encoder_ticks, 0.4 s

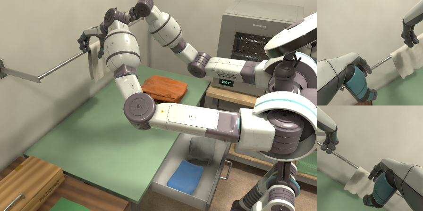R joints 84 18 -24 77 24 -91 18, 922 -203 1391, 25 -1 -97, 97 0 25, 57, tips 21 19 153, 30 96 154, 6 97 154. L joints 98 15 -55 72 37 -84 42, 922 11 1388, 25 0 -97, -97 1 -25, 57, tips 21 -20 153, 30 -97 154, 5 -97 154. Torso joints 550. Base. Camera 103 1008 1938, 34 -75 -57, -91 -42 1
3006,2254,1774,2926,2322,1015,2250,57,21,19,153,30,96,154,6,97,154,3160,2222,1422,2868,2469,1087,2527,57,21,-20,153,30,-97,154,5,-97,154,550,0,0,2048

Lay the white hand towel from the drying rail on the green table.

3005,2254,1774,2926,2322,1015,2250,57,21,19,153,30,96,154,6,97,154,3161,2221,1422,2868,2469,1087,2527,57,22,-19,153,29,-96,154,5,-97,154,550,0,-66,2049
